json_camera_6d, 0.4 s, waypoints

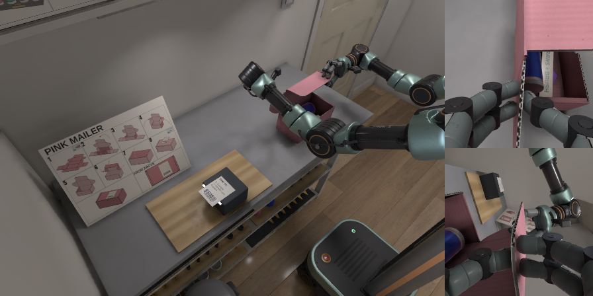R 416 -283 1165, -76 53 -37, -16 -71 -69, 0, tips 0 -10 129, 12 5 130, -12 7 130. L 225 -196 1140, 54 19 82, 62 57 -54, 0, tips 0 8 145, 12 -6 146, -12 -7 146. Base. Camera 913, 0 -65 -76
{"right": {"position": [0.416, -0.283, 1.165], "rotation": [0.631, 0.467, -0.619, -0.156, -0.706, -0.691], "gripper": 0.000, "thumb": [0.000, -0.010, 0.129], "index": [0.012, 0.005, 0.130], "middle": [-0.012, 0.007, 0.130]}, "left": {"position": [0.225, -0.196, 1.140], "rotation": [0.570, -0.800, -0.189, 0.620, 0.569, -0.540], "gripper": 0.000, "thumb": [0.000, 0.008, 0.145], "index": [0.012, -0.006, 0.146], "middle": [-0.012, -0.007, 0.146]}, "base": [0.000, 0.000, 0.000]}

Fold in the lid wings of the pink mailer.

{"right": {"position": [0.420, -0.285, 1.164], "rotation": [0.622, 0.439, -0.648, -0.173, -0.730, -0.661], "gripper": 0.000, "thumb": [0.000, -0.010, 0.130], "index": [0.012, 0.004, 0.130], "middle": [-0.012, 0.005, 0.130]}, "left": {"position": [0.225, -0.196, 1.140], "rotation": [0.570, -0.800, -0.189, 0.620, 0.569, -0.540], "gripper": 0.000, "thumb": [0.000, -0.010, 0.136], "index": [0.012, 0.009, 0.139], "middle": [-0.012, 0.006, 0.139]}, "base": [0.000, -0.001, 0.000]}
